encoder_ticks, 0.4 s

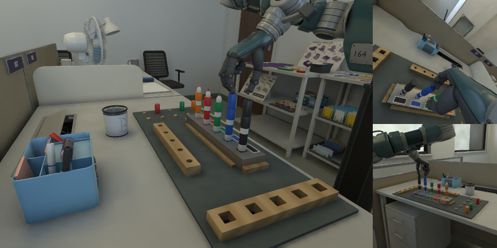R joints 109 37 -108 125 -118 84 -75, 488 -63 190, 0 0 -100, 97 -25 0, 35, tips 15 22 125, 23 71 125, 6 72 125, -10 40 66, -21 39 59. Torso joints 622. Base. Camera 840 393 304, -38 -85 -36, -92 40 3
3290,2475,817,3470,707,3007,1194,35,15,22,125,23,71,125,6,72,125,-10,40,66,-21,39,59,622,0,0,2048

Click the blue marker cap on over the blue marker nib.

3278,2475,794,3481,682,2998,1214,35,15,22,125,23,71,125,7,71,125,-10,40,65,-21,39,59,621,0,0,2048
